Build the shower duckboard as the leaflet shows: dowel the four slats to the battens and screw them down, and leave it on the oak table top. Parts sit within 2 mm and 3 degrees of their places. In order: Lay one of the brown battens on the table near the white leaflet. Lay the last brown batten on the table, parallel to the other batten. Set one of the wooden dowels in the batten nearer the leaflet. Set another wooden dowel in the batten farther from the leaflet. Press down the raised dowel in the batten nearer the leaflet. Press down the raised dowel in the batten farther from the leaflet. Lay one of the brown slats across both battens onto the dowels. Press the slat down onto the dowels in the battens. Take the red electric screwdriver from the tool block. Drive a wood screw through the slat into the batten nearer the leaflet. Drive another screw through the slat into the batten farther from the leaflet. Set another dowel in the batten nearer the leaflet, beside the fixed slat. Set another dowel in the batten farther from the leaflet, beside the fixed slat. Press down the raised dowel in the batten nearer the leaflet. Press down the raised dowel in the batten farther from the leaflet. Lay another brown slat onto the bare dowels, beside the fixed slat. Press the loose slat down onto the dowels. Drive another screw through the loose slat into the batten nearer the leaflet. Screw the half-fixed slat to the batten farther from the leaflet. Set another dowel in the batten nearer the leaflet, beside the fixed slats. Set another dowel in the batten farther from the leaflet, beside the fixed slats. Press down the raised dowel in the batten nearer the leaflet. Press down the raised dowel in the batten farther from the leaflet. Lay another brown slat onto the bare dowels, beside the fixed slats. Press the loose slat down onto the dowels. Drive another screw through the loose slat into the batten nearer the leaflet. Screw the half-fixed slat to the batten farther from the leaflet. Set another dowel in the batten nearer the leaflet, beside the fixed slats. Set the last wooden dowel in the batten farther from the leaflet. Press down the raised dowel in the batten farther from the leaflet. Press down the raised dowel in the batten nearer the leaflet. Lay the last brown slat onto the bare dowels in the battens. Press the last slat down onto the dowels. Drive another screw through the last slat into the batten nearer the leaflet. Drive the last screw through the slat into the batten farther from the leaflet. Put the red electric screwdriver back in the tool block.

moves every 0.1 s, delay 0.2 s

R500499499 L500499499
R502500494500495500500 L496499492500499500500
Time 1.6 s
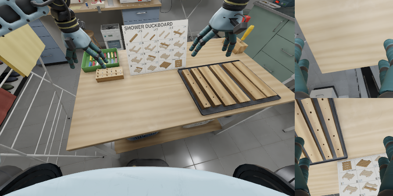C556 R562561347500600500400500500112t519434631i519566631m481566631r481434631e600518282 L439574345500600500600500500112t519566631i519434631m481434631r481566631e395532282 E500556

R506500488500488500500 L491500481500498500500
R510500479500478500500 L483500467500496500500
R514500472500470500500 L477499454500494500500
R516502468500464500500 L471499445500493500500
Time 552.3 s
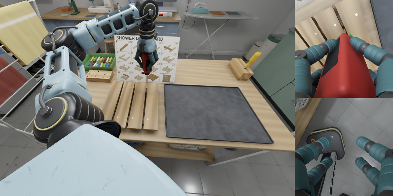C551 R617601236500600500556500417036t519474631i519526631m481526631r481474631e611552159 L500581367500600498588500452015t522515629i519484630m481485629r481518630e436545336 E544552

B539443506
B540441506
B541440506
B542439506
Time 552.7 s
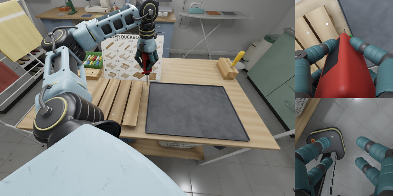C551 R617601236500600500556500417036t519474631i519526631m481526631r481474631e611552159 L500581367500600499588500452015t522515629i519484630m481485629r481518630e436545336 E544552

B542438506
B542438506
B542438506
B542438507
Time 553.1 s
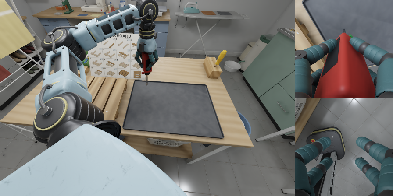C551 R616601236500600500556500417036t519474631i519526631m481526631r481474631e611552159 L500581367500600499588500452015t522515629i519484630m481485629r481518630e436545336 E544552

B541438507
B541439506
B540441506
B539442506
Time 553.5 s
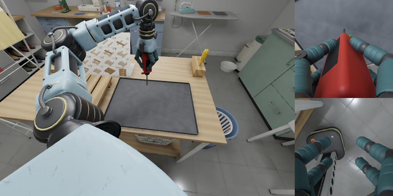C551 R616601236500600500556500417036t519474631i519526631m481526631r481474631e611552159 L500581366500600499588500452015t522515629i519484630m481485629r481518630e436545336 E544552

B538443506
B537445505
B536448505
B534450505
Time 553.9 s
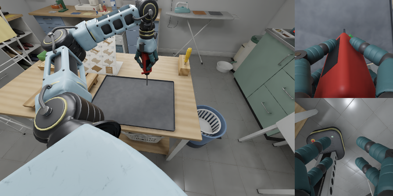C551 R616601236500600500556500417036t519474631i519526631m481526631r481474631e610552159 L500580366500600499588500452015t522515629i519484630m481485629r481518630e435545336 E544552

B532452505
B530455505
B529459504
B526462504
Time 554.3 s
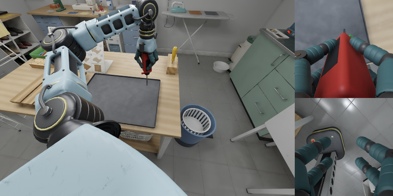C551 R616601236500600500556500417036t519474631i519526631m481526631r481474631e609552159 L499580366500600499588500452015t522515629i519484630m481485629r481518630e434545336 E544552

B524465504
B521468503
B519472502
B516476502
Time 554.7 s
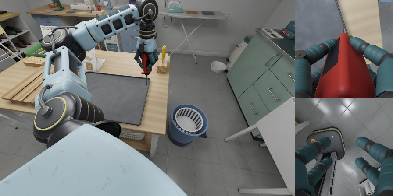C551 R616601236500600500556500417036t519474631i519526631m481526631r481474631e608552159 L499580366500600499588500452015t522515629i519484630m481485629r481518630e433545336 E544552

B513480502
B510484502
B508488502
B506493501
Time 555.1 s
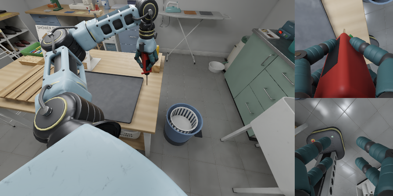C551 R616601236500600500556501417036t519474631i519526631m481526631r481474631e607552160 L499580366499600499588500452015t522515629i519484630m481485629r481518630e432545336 E544552

B503497500
B505496500
B514490500
B526482500
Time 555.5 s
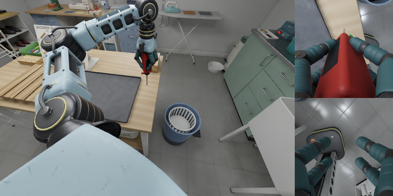C551 R616601236500600500556500417036t519474631i519526631m481526631r481474631e607552160 L499580366500600499588500452015t522515629i519484630m481485629r481518630e432545337 E544552

B537475500
B545470500
B549467500
B549467500
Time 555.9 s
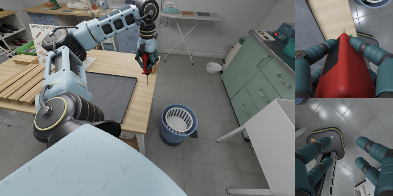C551 R618601236500600500556500417036t519474631i519526631m481526631r481474631e609552160 L501580367500600499588499452015t522515629i519484630m481485629r481518630e435545337 E544552

B546469500
B539473500
B530479500
B519487500
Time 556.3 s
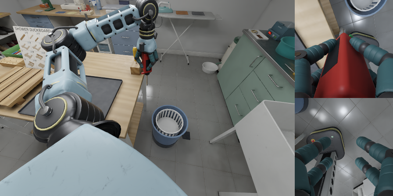C551 R616601236500600500556500417036t519474631i519526631m481526631r481474631e608552160 L499581366499600499588500452015t522515629i519484630m481485629r481518630e433545337 E544552

B509496500
B510503500
B520507500
B532511500
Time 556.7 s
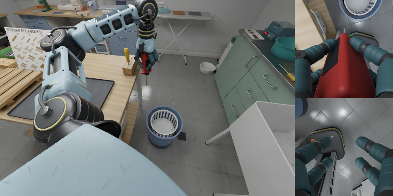C551 R615601236499600500556501417036t519474631i519526631m481526631r481474631e605552161 L499580366499600499588500452015t522515629i519484630m481485629r481518630e430545338 E544552

B540513500
B543513500
B538512500
B528509500
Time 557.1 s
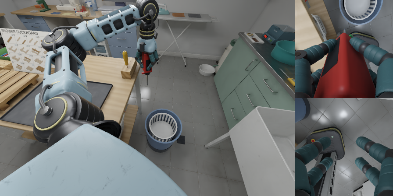C551 R617601236500600500556500417036t519474631i519526631m481526631r481474631e608552162 L500581367500600499588500452015t522515629i519484630m481485629r481518630e434545339 E544552

B514505500
hold
hold
Li499544467m499543466r499454466
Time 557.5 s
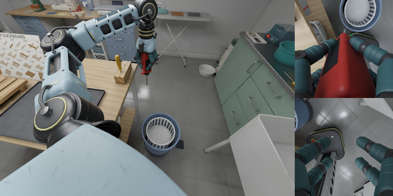C552 R616601235500600500556500417036t519474631i519526631m481526631r481474631e605552157 L499581365500600498588500452015t522515629i519484630m481485629r481518630e430545334 E544551

hold
hold
hold
hold
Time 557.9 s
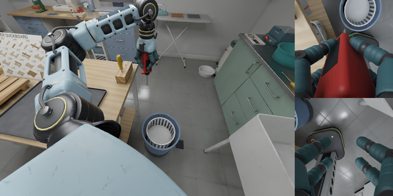C551 R617601236500600500556500417036t519474631i519526631m481526631r481474631e607552161 L500580367500600499588500452015t522515629i519484630m481485629r481518630e433545337 E544552

hold
hold
hold
hold
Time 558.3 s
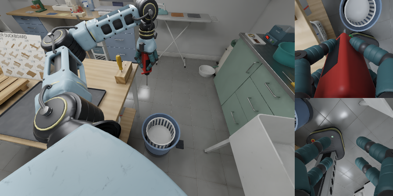C551 R616601236500600500556500417036t519474631i519526631m481526631r481474631e607552160 L500580366500600499588500452015t522515629i519484630m481485629r481518630e432545337 E544552

hold
B502501500
B510505499
B523510499
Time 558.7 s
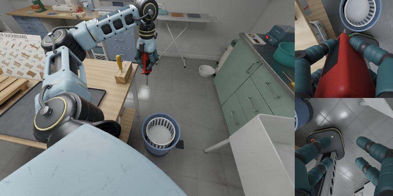C551 R616601236500600500556500417036t519474631i519526631m481526631r481474631e607552160 L500581366500600498588500452015t522515629i519484630m481485629r481518630e432545336 E544552

B533514498
B536515498
B529513498
B516507499
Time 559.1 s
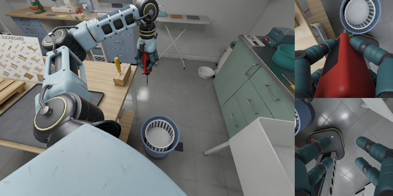C551 R617601237500600501556501417036t519474631i519526631m481526631r481474631e608552162 L500580367500600499588500452015t522515629i519484630m481485629r481518630e433545339 E544552

hold
hold
hold
hold
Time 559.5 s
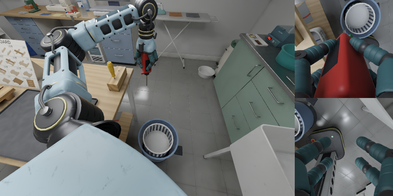C552 R616601234500600500556500417036t519474631i519526631m481526631r481474631e606552156 L499581365500600498588499452015t522515629i519484630m481485629r481518630e431545334 E544551

hold
hold
hold
hold
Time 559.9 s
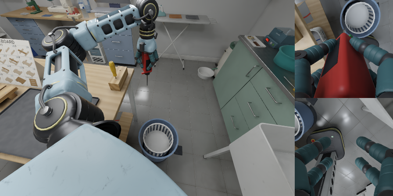C551 R617601236500600500556500417036t519474631i519526631m481526631r481474631e607552160 L500581367499600498588500452015t522515629i519484630m481485629r481518630e432545336 E544552

hold
hold
hold
hold
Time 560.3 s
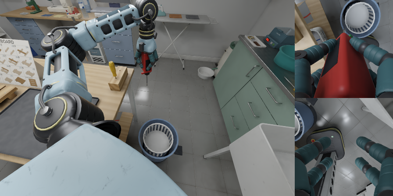C551 R617601236500600500556500417036t519474631i519526631m481526631r481474631e607552160 L500580367500600499588500452015t522515629i519484630m481485629r481518630e432545337 E544552

L489498507500503500500
L478497515500506500500
L464497527500509500500
L456498535500511500500
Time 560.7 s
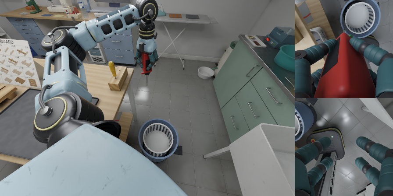C551 R616601236500600500556500417036t519474631i519526631m481526631r481474631e607552160 L499581367500600498587500451015t522515629i519484630m481485629r481518630e432545336 E544552

L450498541500513500500
L447498543501514500500
L446498544501515500500
L445498543501514500500
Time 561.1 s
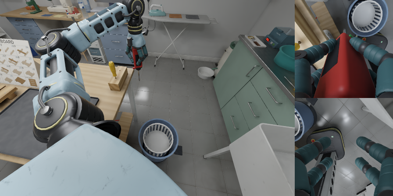C551 R617601236500600500556500417036t519474631i519526631m481526631r481474631e607552160 L483580381500600498579499439015t522515629i519484630m481485629r481518630e427547334 E544552

L447498542501514500500
L449498540501514501500
L455499536501512501500
L462499530501510501500t497470481i499544467m499543465r499454466
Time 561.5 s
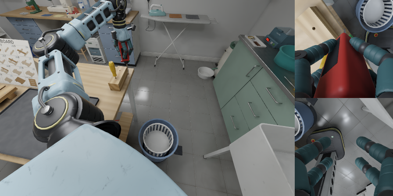C551 R617601236500600500556500417036t519474631i519526631m481526631r481474631e607552160 L464580396501600498568498426015t522515629i519484630m481485629r481518630e427547334 E544552

L472498522501508501500
L481497514502506501500
L490497507
hold
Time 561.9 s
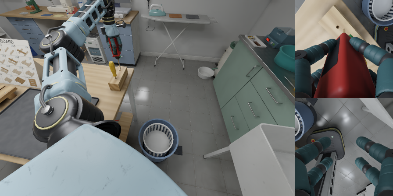C551 R617601236500600500556500417036t519474631i519526631m481526631r481474631e607552159 L451580407500600497558498419015t522515629i519484630m481485629r481518630e432545336 E544552

hold
hold
hold
hold
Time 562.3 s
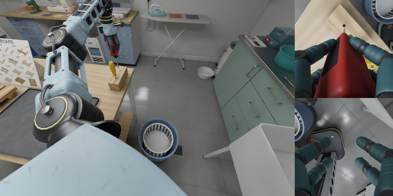C551 R617601236500600500556500417036t519474631i519526631m481526631r481474631e607552160 L449580408499600499557499418015t522515629i519484630m481485629r481518630e433545337 E544552

L501497497
L502497496
hold
hold
hold
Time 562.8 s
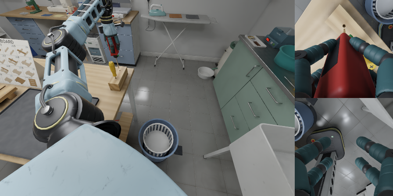C551 R617601236500600500556500417036t519474631i519526631m481526631r481474631e607552160 L450580408499600499557500418015t522515629i519484630m481485629r481518630e432545336 E544552

L501504500
L502509501
L501512501
L501510499i499544467m499543465r499454466
L500509498
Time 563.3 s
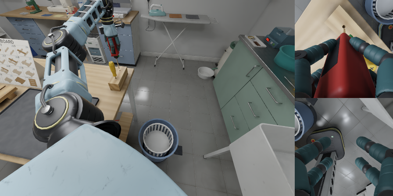C551 R617601236500600500556500417036t519474631i519526631m481526631r481474631e607552160 L450583409499600499557499418015t522515629i519484630m481485629r481518630e433546337 E544552

L500507498
L500504498i499544467m499543465r499454466
Li499544467m499543465r499454466
Li499544467m499543465r499454466
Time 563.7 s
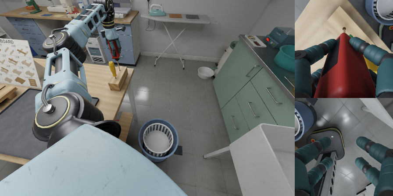C551 R617601236500600500556500417036t519474631i519526631m481526631r481474631e607552160 L450586409499600499557500418015t522515629i519484630m481485629r481518630e432547336 E544552

Li499544467m499543465r499454466
Li499544467m499543465r499454466
L500499498i499544467m499543465r499454466
L500508498i499544467m499543465r499454466
L500518498i499544467m499543465r499454466
L500524498i499544467m499543465r499454466
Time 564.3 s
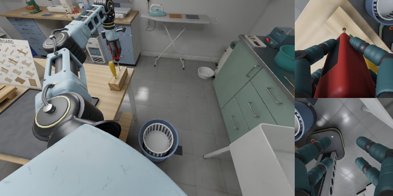C551 R617601236500600500556500417036t519474631i519526631m481526631r481474631e607552160 L450587409499600499557500418015t522515629i519484630m481485629r481518630e432547336 E544552

L499525498i499544467m499543465r499454466
L499520498i499544467m499543465r499454466
L500514497i499544467m499543465r499454466
L500509497i499544467m499543465r499454466
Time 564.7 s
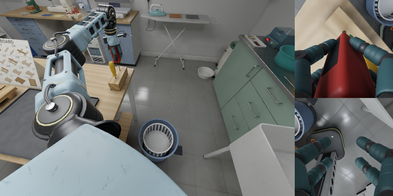C551 R617601236500600500556500417036t519474631i519526631m481526631r481474631e607552160 L450595409499600499557500418015t522515629i519484630m481485629r481518630e431549336 E544552

L500507498i499544467m499543465r499454466
L500504498i499544467m499543465r499454466
Li499544467m499543465r499454466
Li499544467m499543465r499454466
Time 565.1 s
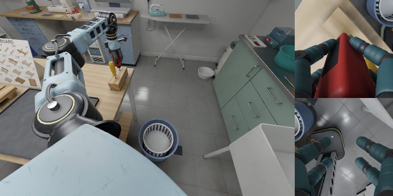C551 R617601236500600500556500417036t519474631i519526631m481526631r481474631e607552160 L450600409499600499557500418015t522515629i519484630m481485629r481518630e430550335 E544552

Li499544467m499543465r499454466
Li499544467m499543465r499454466
L500499498t497476487i499536478m499535476r499463477
Lt499491497i500514495m500514494r499486495
Lt500501500i500499500m500499500r500501500
Lt500503500i500497500m500497500r500503500
Lt499505500i500496500m500496500r500505500
Lt499516501i500485500m500484501r500515500
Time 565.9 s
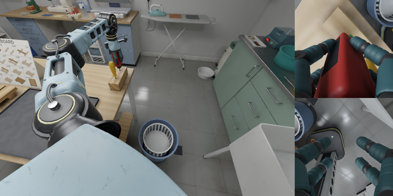C551 R617601236500600500556500417036t519474631i519526631m481526631r481474631e607552160 L450601409499600499557500418019t523517629i519482630m481483629r481520631e430551336 E544552

Lt497519501i500482500m500481501r500516499
Lt497513501i500487500m500485501r500510500
Lt498504501i500495501m500495501r500503500
Lt499499501i500500501
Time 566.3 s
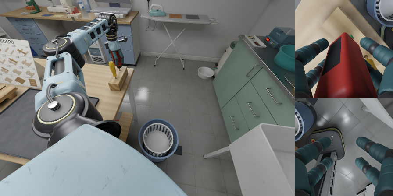C551 R617601236500600500556500417036t519474631i519526631m481526631r481474631e607552160 L451601409499600499557500418050t521533630i519467630m481468630r481534631e430551336 E544552

hold
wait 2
L499486499e503494501
L499473499e505489502
L499460499
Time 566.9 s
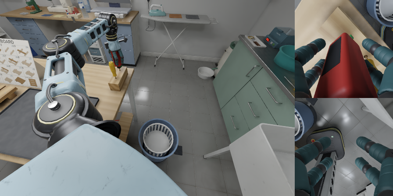C551 R617601236500600500556500417036t519474631i519526631m481526631r481474631e607552160 L450600409499600499557500418052t519534631i519466631m481466631r481535631e430550336 E544552

L500454498
L501454498
L500458498
L500467498
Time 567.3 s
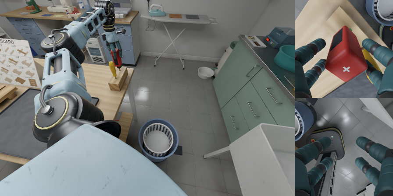C551 R617601236500600500556500417036t519474631i519526631m481526631r481474631e607552160 L450585409500600499557500418052t519534631i519466631m481466631r481535631e432546336 E544552

L500477498
L500487499
L500494499
hold
